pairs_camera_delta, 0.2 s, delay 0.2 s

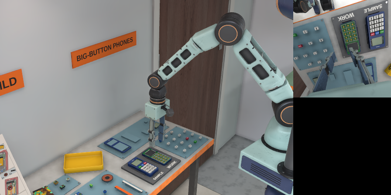R 44 179 1518, 0 90 44, -63 34 -70, 51. Base. Camera 898, 0 -90 -44

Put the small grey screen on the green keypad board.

position x=+1 y=-39 z=+80 | base forward=+0 left=+0 turn_left=+0.0
